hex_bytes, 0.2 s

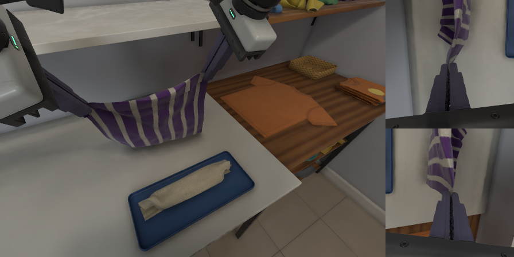R 38 188 379, -30 87 39, -37 -49 79, 3. L -210 188 243, -7 85 52, 50 48 -72, 3. Base. Head -10 45. Camera 1266, 0 71 71, 100 0 0

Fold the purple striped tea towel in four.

8AF89770F7BF816803FFF7A275A6EF83A82C7DFFFF800800800800800
